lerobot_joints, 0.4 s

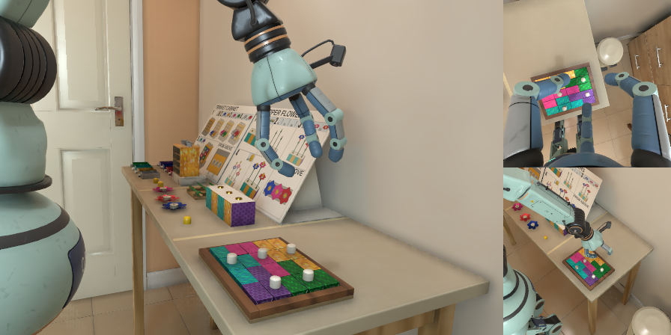R joints 26 2 134 15 13 93, 376 -186 211, 38 -18 -90, -66 -74 -13, 60, tips 0 -38 146, 33 19 147, -33 19 147. Torso joints 280. Base. Camera 82 -620 285, 41 89 -18, 91 -41 4
{"j1.pos": 26.2, "j2.pos": 2.0, "j3.pos": 133.8, "j4.pos": 15.5, "j5.pos": 12.6, "j6.pos": 93.3, "grip.pos": 42, "thumb_x.pos": 0.0, "thumb_y.pos": -37.7, "thumb_z.pos": 146.4, "index_x.pos": 33.1, "index_y.pos": 19.2, "index_z.pos": 146.7, "middle_x.pos": -32.9, "middle_y.pos": 18.6, "middle_z.pos": 146.8, "t1.pos": 280.4, "forward.pos": 0.0, "left.pos": 0.0, "turn_left.pos": 0.0}

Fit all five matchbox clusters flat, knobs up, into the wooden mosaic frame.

{"j1.pos": 26.1, "j2.pos": 1.1, "j3.pos": 134.2, "j4.pos": 15.2, "j5.pos": 12.3, "j6.pos": 93.6, "grip.pos": 42, "thumb_x.pos": 0.0, "thumb_y.pos": -38.0, "thumb_z.pos": 146.0, "index_x.pos": 33.1, "index_y.pos": 19.1, "index_z.pos": 146.4, "middle_x.pos": -33.5, "middle_y.pos": 18.8, "middle_z.pos": 146.3, "t1.pos": 280.4, "forward.pos": 0.1, "left.pos": 0.0, "turn_left.pos": 0.0}
